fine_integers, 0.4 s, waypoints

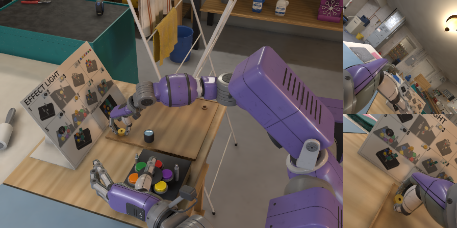R 741 -204 24, 0 -1 -100, 100 -1 0, 22, tips 15 29 124, 24 65 125, 6 66 125, -10 41 57. L 482 253 404, 47 -88 -8, -88 -47 -4, 96, tips 15 12 123, 21 -106 124, 4 -106 125, -13 -107 122. Base. Camera 210 722 986, 26 -72 -64, -94 -33 -1
74125,-20438,2402,22259,22095,-40,2176,1528,2859,12404,2383,6510,12538,558,6560,12478,-993,4127,5713,48167,25284,40438,16257,-10128,15313,9600,1503,1197,12309,2111,-10564,12424,396,-10617,12530,-1255,-10691,12154,0,0,0

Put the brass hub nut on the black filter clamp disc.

72542,-18782,6483,21523,22816,-57,695,1641,4476,11943,2233,5707,12351,541,5698,12174,-990,4146,5664,48175,25257,40417,16254,-10131,15316,9600,1501,1196,12309,2112,-10563,12425,395,-10617,12530,-1257,-10691,12154,-3,6,0
